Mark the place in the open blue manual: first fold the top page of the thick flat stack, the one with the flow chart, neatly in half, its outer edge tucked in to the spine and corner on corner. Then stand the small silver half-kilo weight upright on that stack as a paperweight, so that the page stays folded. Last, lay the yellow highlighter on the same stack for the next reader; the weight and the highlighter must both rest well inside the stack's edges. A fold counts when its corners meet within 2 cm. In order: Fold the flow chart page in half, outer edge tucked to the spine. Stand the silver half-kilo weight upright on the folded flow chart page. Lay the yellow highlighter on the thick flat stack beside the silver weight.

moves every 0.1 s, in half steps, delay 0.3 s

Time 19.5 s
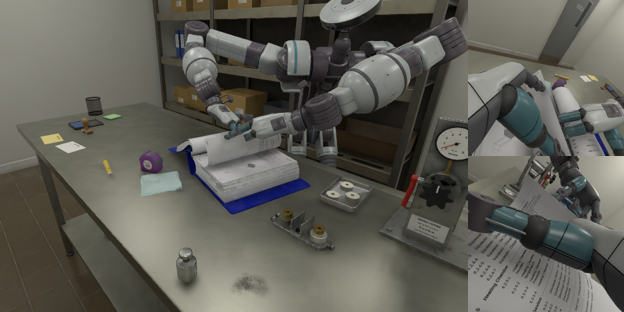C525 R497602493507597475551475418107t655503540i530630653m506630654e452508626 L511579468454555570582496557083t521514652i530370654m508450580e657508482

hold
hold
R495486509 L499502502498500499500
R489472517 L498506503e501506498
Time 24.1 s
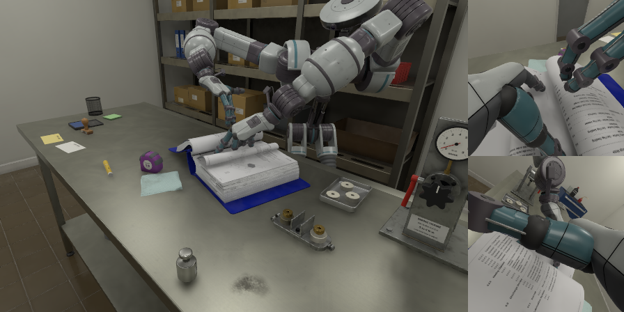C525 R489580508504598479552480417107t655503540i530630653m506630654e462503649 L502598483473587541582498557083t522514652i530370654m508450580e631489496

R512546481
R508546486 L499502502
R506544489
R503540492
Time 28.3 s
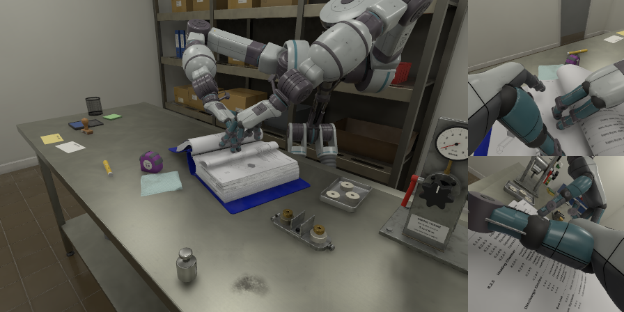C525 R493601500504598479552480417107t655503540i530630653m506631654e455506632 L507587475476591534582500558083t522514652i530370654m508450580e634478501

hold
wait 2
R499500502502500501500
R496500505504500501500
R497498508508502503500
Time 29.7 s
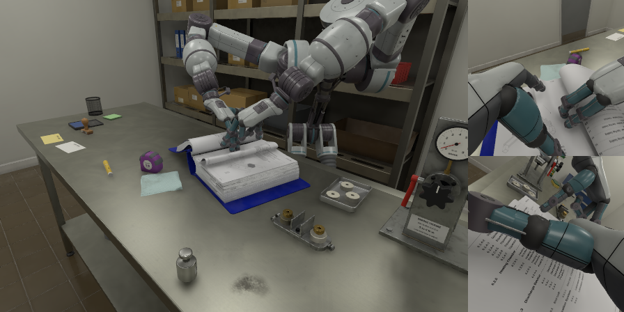C525 R492600503501599489551490415110t655503540i530633652m506634654e456500630 L508587474477591533582500558083t522514652i530370654m508450580e633477502

R496504505
R498504503
hold
hold
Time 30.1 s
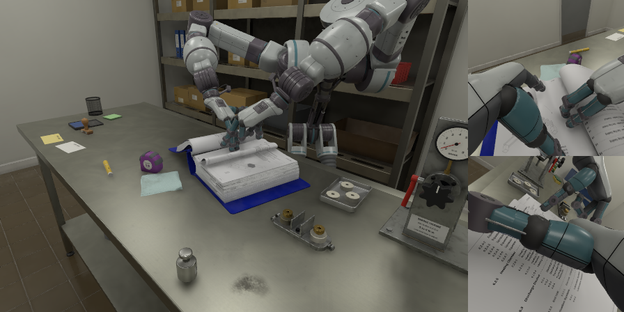C525 R492599504499600492551493414111t655503540i530633652m506635653e457497629 L508587474477591533582500558083t522514652i530370654m508450580e633477502

R498504503
R498502503
R499500502
R499498502
R499498502
R499498502
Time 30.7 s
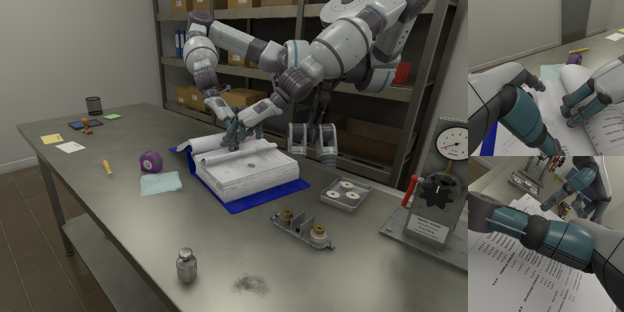C525 R491599504499600492551494414110t655503540i530632653m506635654e457497629 L508587474477591533582500558083t522514652i530370654m508450580e633477502

hold
R500500500
hold
hold
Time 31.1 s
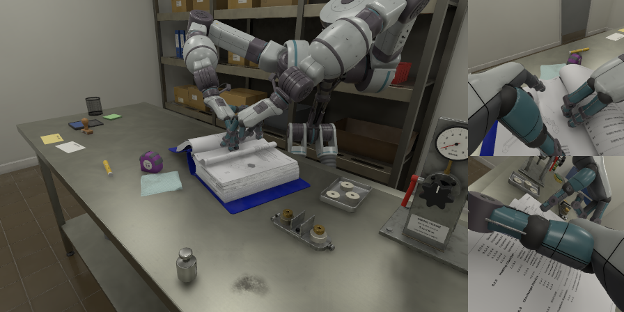C525 R491598504499600493551495414108t655503540i530631653m506632654e457496629 L508587474477591533582500558083t522514652i530370654m508450580e633477502

R500498500
R500496500
R500494500
R500494500
hold
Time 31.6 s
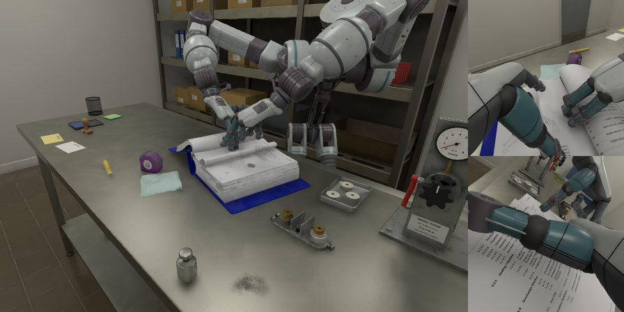C525 R491598504499600494551495414108t655503540i530630653m506631654e457496629 L507587474477591533582500558083t522514652i530370654m508450580e633477502

R500498500
hold
hold
hold
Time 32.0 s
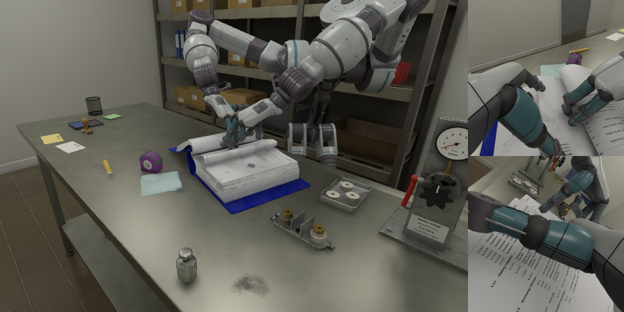C525 R491597504499600494551495414107t655503540i530630653m506631654e457496629 L508587474477591533582500558083t522514652i530370654m508450580e633477502

L500508497503500502500
L502516494506500505500
L505522491509500507500
L507522488511500509500
L507522488514500508500
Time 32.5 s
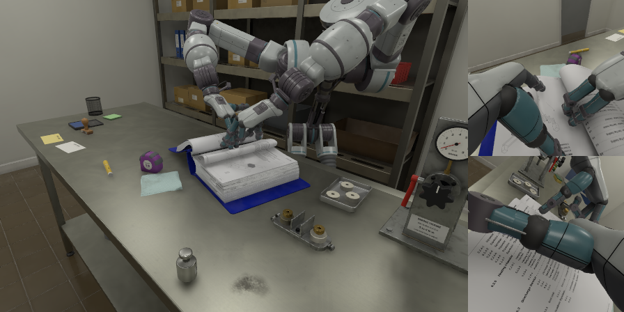C525 R491597504499600494551495414107t655503540i530630653m506631654e457496629 L507588474476591535582500558083t522514652i530370654m508450580e634478501

L506520489514500508500
L505520491514500508500e538564461
L506520492514500508500e541570461
R500500500 L507520491513500510500
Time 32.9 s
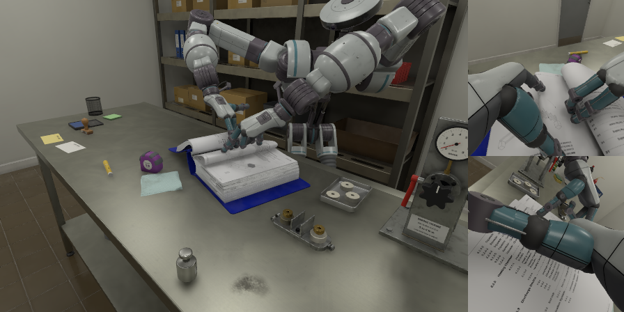C525 R491597504499600494551495414107t655503540i530630653m506631654e457496629 L508592472471586542582499557083t522514652i530370654m508450580e640488494

L506518492511500509500
L502514494508500506500
L500510497508500503500e513536487
L500506500e513522493
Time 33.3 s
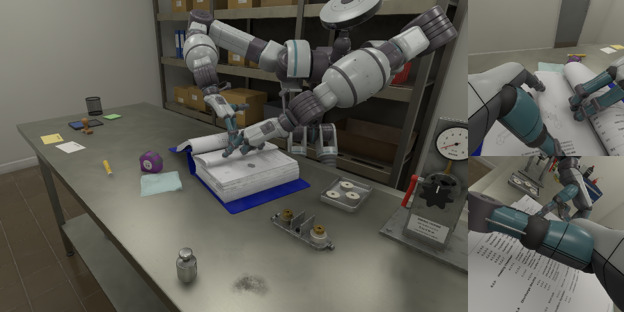C525 R491597504499600494551495414107t655503540i530630653m506631654e457496629 L509596471466580550582499557083t522514652i530370654m508450580e648501486

hold
hold
hold
hold
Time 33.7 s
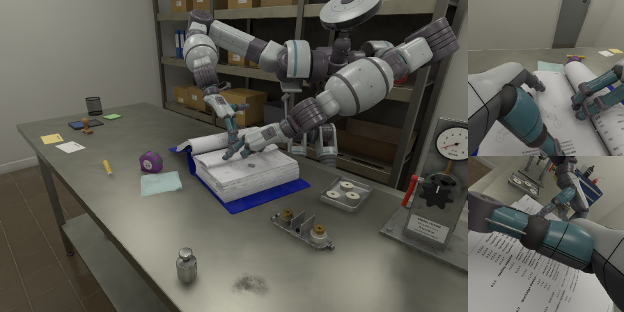C525 R491597504499600494551495414107t655503540i530630653m506631654e457496629 L510598471465577554582498557083t522514652i530370654m508450580e651509483

hold
hold
hold
L500502500
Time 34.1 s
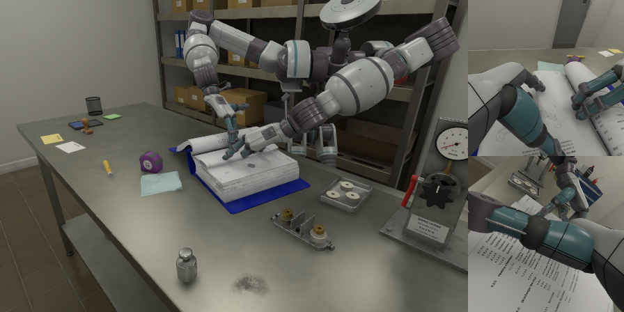C525 R491597504499600494551495414107t655503540i530630653m506631654e458496629 L510598471465577554582498557083t522514652i530370654m508450580e651509483

L500504500
L500506500
L500506500
L500506500
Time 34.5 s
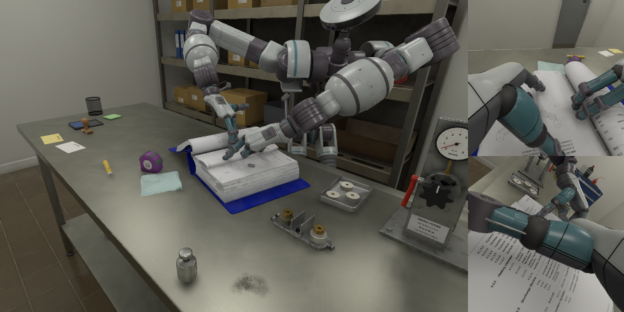C525 R491597504499600494551495414107t655503540i530630653m506631654e457496629 L510598471465577554582498557083t522514652i530370654m508450580e651509483

L500506500
L500506500
L500506500
hold
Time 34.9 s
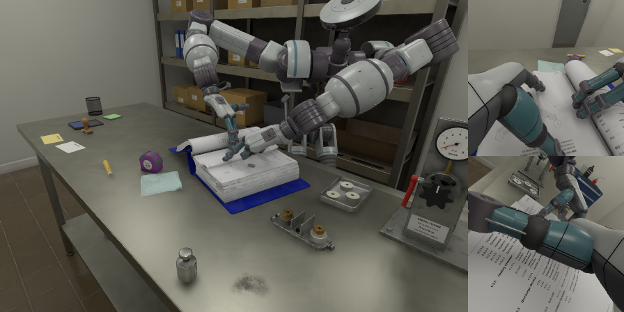C525 R491597504499600494551495414107t655503540i530630653m506631654e457496629 L510599471465577554582498557083t522514652i530370654m508450580e651510483

hold
L500500500
L499496502499500502500
L499492502
L499490502499500502500
L498490503499502502500
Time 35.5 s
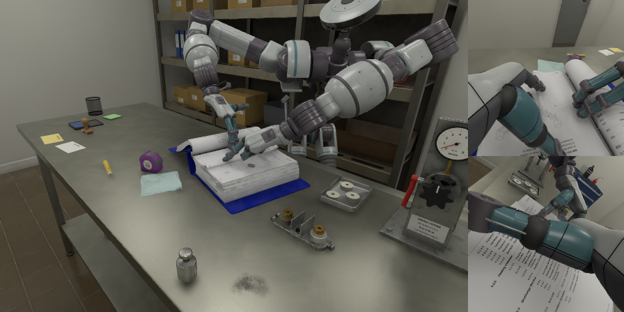C525 R491597504499600494551495414107t655503540i530630653m506631654e457496629 L510600471465577554582497557083t523514652i530370654m508450580e651510483

L495492506500504500500
L495492506500506500500
L495492506500508500500e501508498
L498496506500506500500e501514496
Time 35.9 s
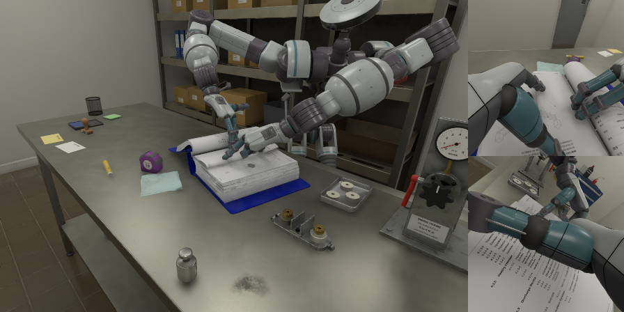C525 R491597504499600494551495414107t655503540i530630653m506631654e457496629 L509598471465577554583499556083t522514652i530370654m508450580e651510483

L496498505500504500500e502512497
hold
hold
R501502498498500499500
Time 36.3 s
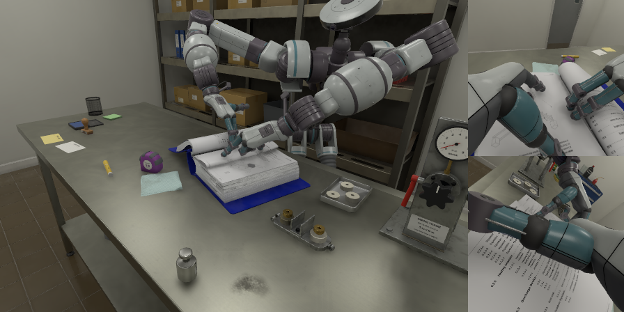C525 R491597504499600494551495414107t655503540i530630653m506631654e457496629 L508596473467577555585499552083t522514652i530370654m508450580e651511482

R502502494497498498500
R505504491494498495500
R504506488491498495500
R503508492491498495500
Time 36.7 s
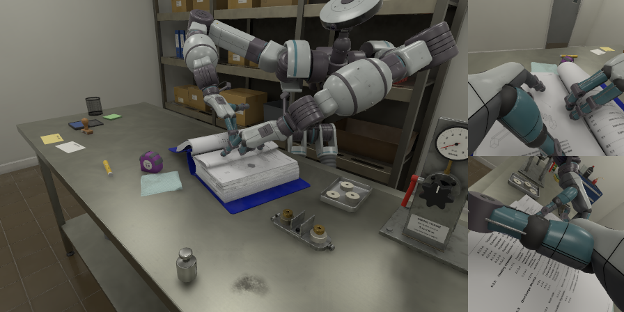C525 R491597504499600493551495414107t655503540i530630653m506631654e457496629 L508596473468577555586499552083t522514652i530370654m508450580e651512482

R502510494494498495500
R502512497495498496500
R502514497497500498500
R501512498
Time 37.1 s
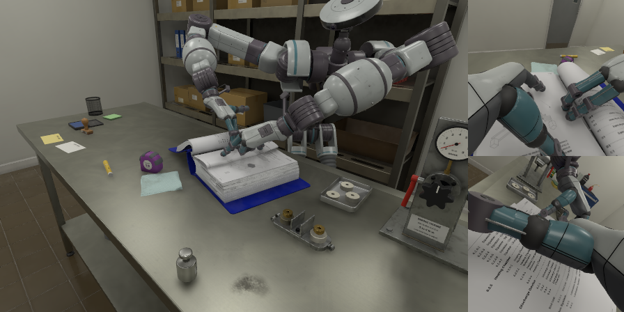C525 R492598502502599488552488415107t655503540i530630653m506631654e456501630 L508596473468577555586499552083t522514652i530370654m508450580e651512482

R500508500498500499500 L500498500
R500508500 L500492500503498500500
R498506499500500500500 L500488500503496500500
L500484500502496501500
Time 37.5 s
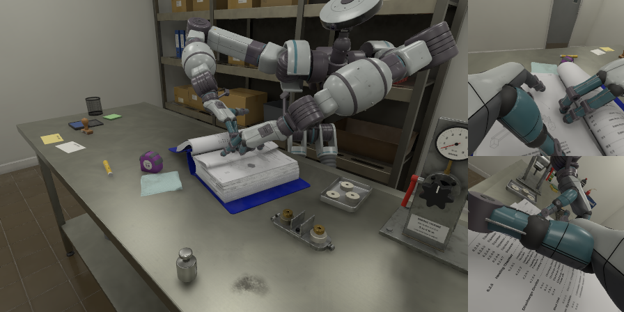C525 R493600501505599485552485416107t655503540i530630654m506630654e455504630 L508596473468577555586499552083t522514652i530370654m508450580e651512482

L500482500502494501500
L500480500503494502500
L500482500503496502500
L500486500503496500500
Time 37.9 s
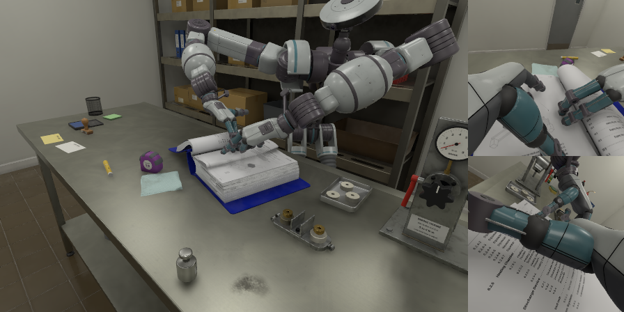C525 R493601501506598483552483416107t655503540i530630654m506630654e455506631 L508594473466576556585498553083t522514652i530370654m508450580e651510483

L498490499
hold
hold
L501500498
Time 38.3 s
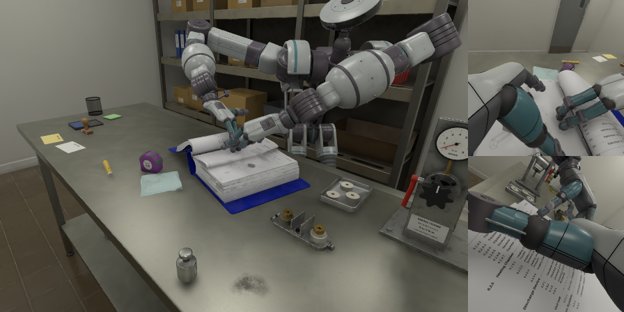C525 R493601501505598483552483416107t655503540i530630654m506630654e455506631 L508590473463574556582498557083t522514652i530370654m508450580e652505484

hold
hold
L505500506499498502500
L513498515498494503500
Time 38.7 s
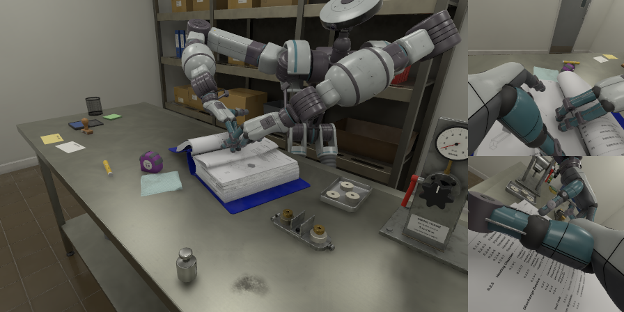C525 R493601501506598483552483416107t655503540i530630653m506630654e455506631 L508589473463575556582498557083t522514652i530370654m508450580e651504484

R499502502 L525498527498492506500
L531498535497490508500
L532498537494490508500
R499500502 L529498535494490508500
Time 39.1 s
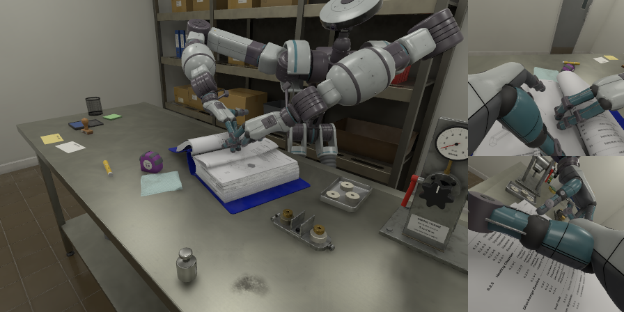C525 R493601501506598483552483416107t655503540i530630654m506630654e455506631 L509589475462575554581499559083t522514652i530370654m508450580e653503484

L520504526496494505500
L512506514498496503500
L505512506499498502500
L502520504499498502500
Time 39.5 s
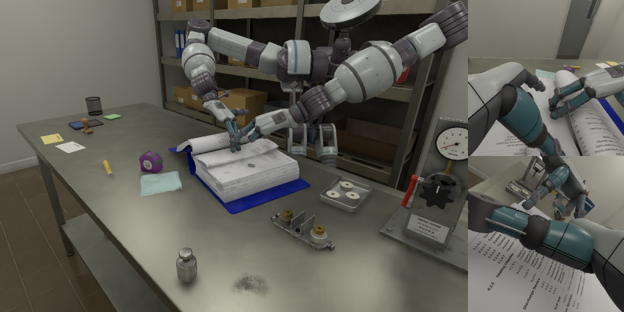C525 R493601501505599484552483416107t655503540i530630653m506631654e455505632 L515589482453574548576506564083t522514652i530370654m508450580e662498485

L502524504497498500500
L502524504
L502520501500498500500e503522492
L500514500
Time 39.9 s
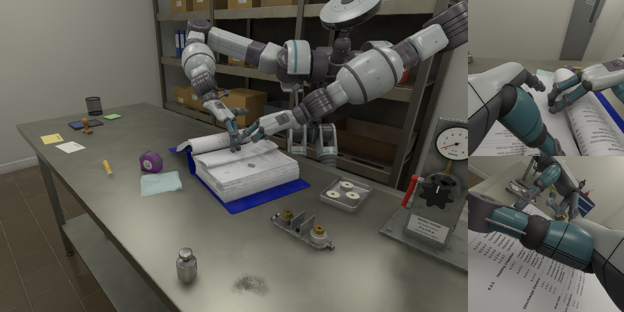C525 R493601501505599484552484416108t655503540i530630653m506631654e455505631 L517591484451574546574509566083t522514652i530370654m508450580e663499485

hold
hold
hold
R499500502502500501500
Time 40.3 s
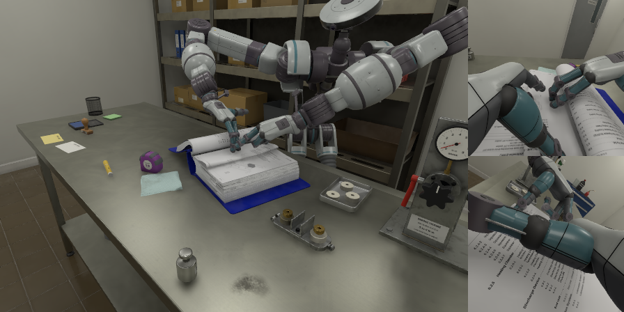C525 R493601501505599484552484416108t655503540i530631653m506631654e455505632 L517595485450574545574509567083t522514652i530370654m508450580e664503483

R499500502503502502500 L500502500
R499498504506502505500 L500500503
R499496507509502505500 L499500504
R498496509511502506500
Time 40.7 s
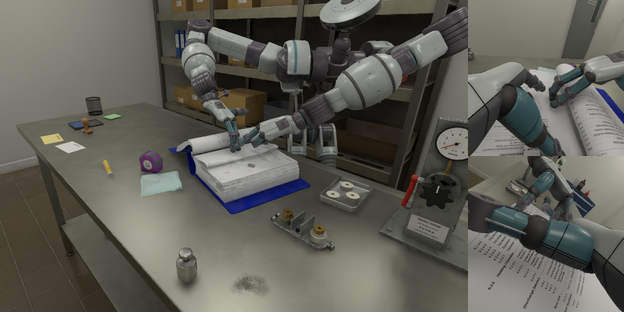C525 R493600501505599484552484416108t655503540i530630653m506631654e455505632 L517595485450574545574509567083t522514652i530370654m508450580e664503483

R498496509511504506500 L498500503
R499496507509504505500 L498500503
R499498507506502505500
R498500506505500504500 L499500502e504504498
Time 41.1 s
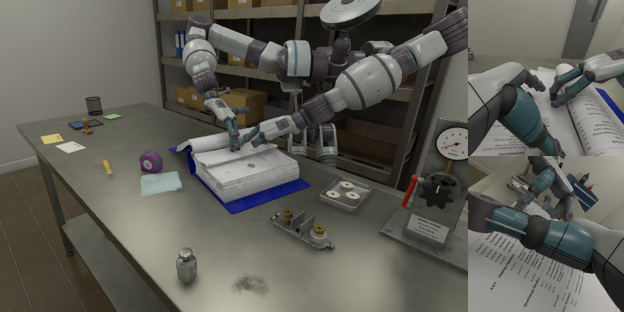C525 R492599503502599489551490415109t655503540i530631653m506632654e456500630 L517595485450574545574509567083t522514652i530370654m508450580e664502483

R499500504 Le505510496
R500500503
R500498503
R499494502
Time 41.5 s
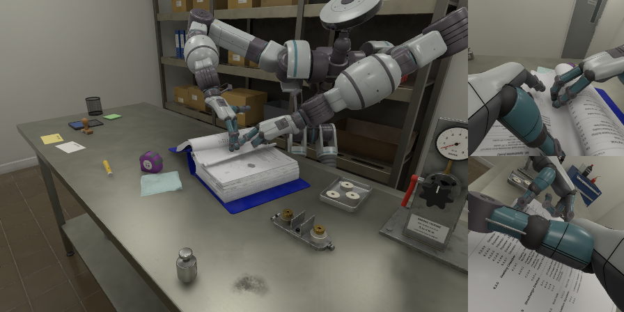C525 R492599504498600494549495413109t654503540i530631653m505633654e458495628 L517595486450574545574509567083t522514652i530370654m508450580e663503483

R500492500 L500498503
R500492500
R500494500
R500496500
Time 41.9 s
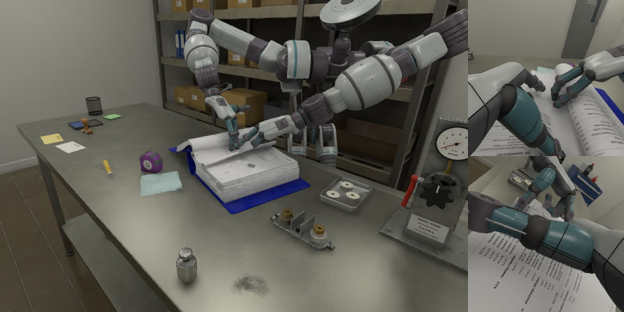C525 R492598505498600494549496413109t654503540i530630653m505633654e458495628 L517595486450574545574509567083t522514652i530370654m508450580e664504483

hold
hold
hold
hold
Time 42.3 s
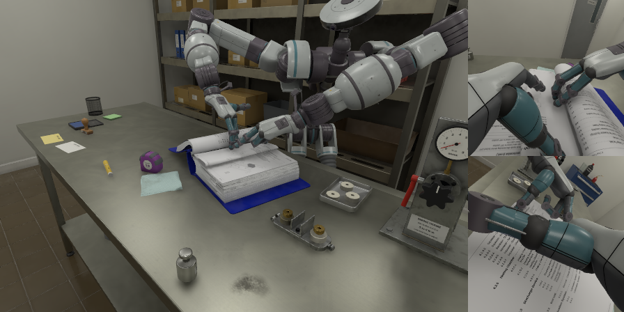C525 R492597505498600495550496413107t654503540i530630653m506631654e458494629 L517595486450574545574509567083t522514652i530370654m508450580e664503483

L505498494500502500500
L509496485
L516492477500504500500
L518492473500506500500
L516496477500508500500
L512502484500506500500
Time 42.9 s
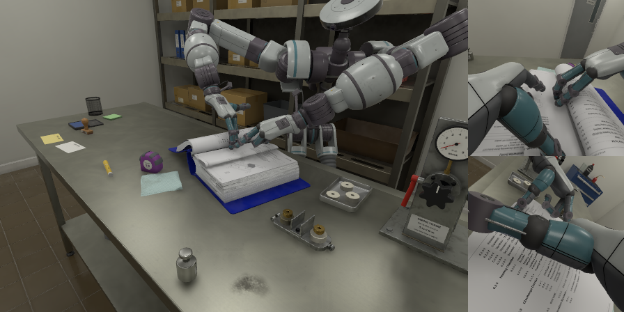C525 R492597505498600494550496413107t654503540i530630653m506631654e458495629 L518595484450574545574509566083t522514652i530370654m508450580e665503483

L510508487500506500500
L507514491
L505514494500504500500
L504510495
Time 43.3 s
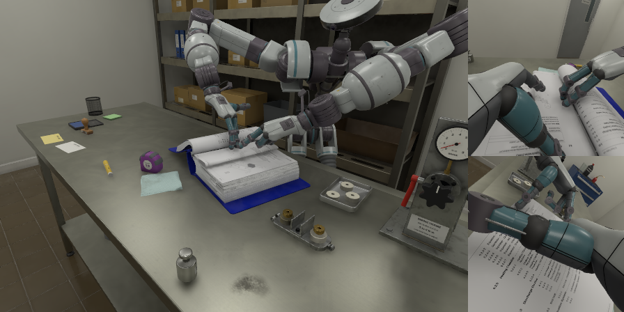C525 R492597505498600494550496413107t654503540i530630653m506631654e458495629 L521594480452574547577509563083t522514652i530370654m508450580e667503483

L502504497
L501502498
hold
hold
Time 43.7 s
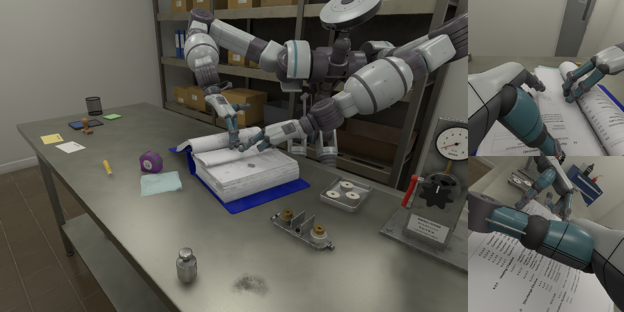C525 R492597504498600495550496413107t654503540i530630653m506631654e458495629 L523596478454574549579509561083t522514652i530370654m508450580e668505482

hold
L500502500
L500504500
L500506500
hold
L500504500
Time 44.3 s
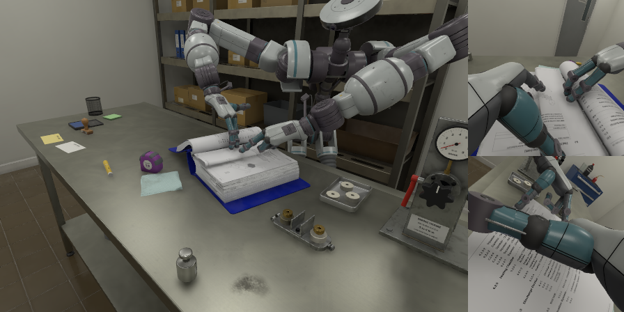C525 R492597505498600495550496413107t654503540i530630653m506631654e458495629 L523597478454574549579509561083t522514652i530370654m508450580e668506482

L499504502
hold
hold
L497498500
L494494498500500503500
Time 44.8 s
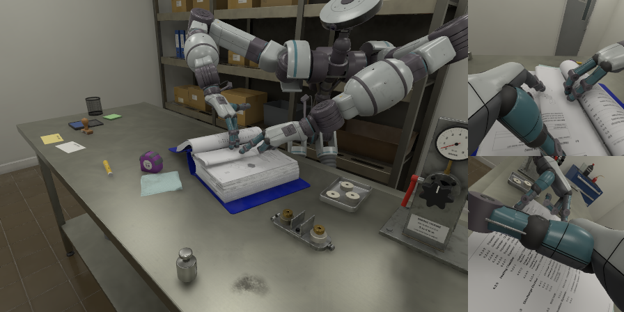C525 R492597505498600495550496413107t654503540i530630653m506631654e458495629 L523598478454574549579509561083t522514652i530370654m508450580e668506482

L491490495502498501500
L489488494503498500500
L480488490504498498500
L472492484504498498500
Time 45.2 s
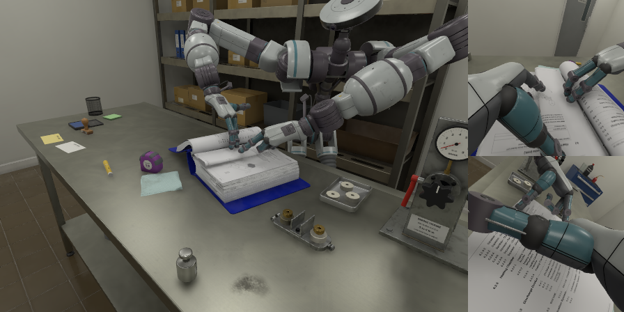C525 R492597505498600495550496413107t654503540i530630653m506631654e458495629 L522597478454574549579509561083t522514652i530370654m508450580e668506482

L463492476504498498500
L458494470505498496500
L455496467507496498500e448502505
L453496469507496498500e453514502
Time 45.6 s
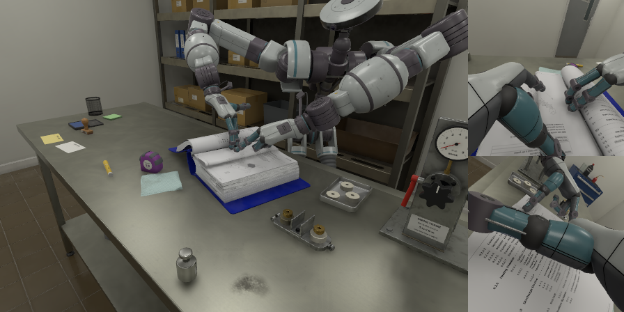C525 R492597505498600495550496413107t654503540i530630653m506631654e458494629 L517594475454573550578507562083t522514652i530370654m508450580e663504483

L455498470507498498500e453518502
L458500470505498496500e455518503
L464504475505498496500e464524500
L472506481504498498500e475530496
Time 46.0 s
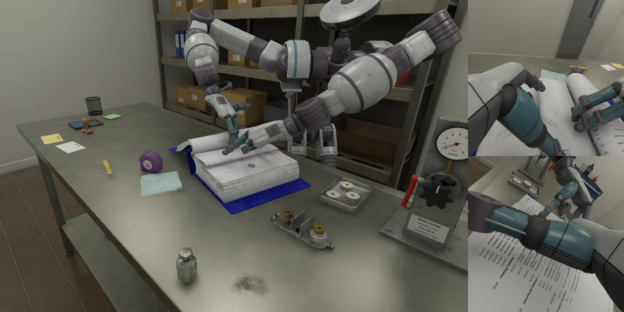C525 R492597505498600495550496413107t654503540i530630653m506631654e458494629 L508593469455571553577502564083t522514652i530370654m508450580e652504484

L481508488503498500500
L490510497503498500500
L494512501e497514498
L496512505e505520494
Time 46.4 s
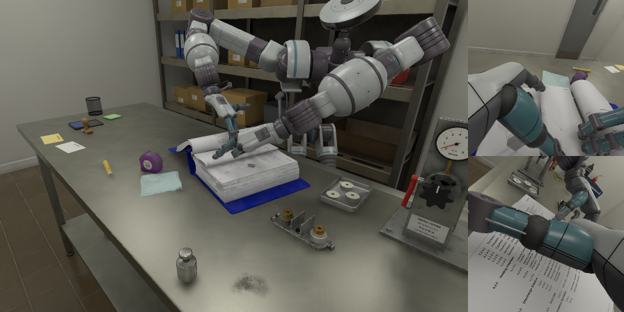C525 R492597505498600495550496413107t654503540i530630653m506631654e458494629 L501594464456570556577497564083t522514652i530370654m508450580e644509484

L498512506
L498508503
L496512505
L495510506e501516496
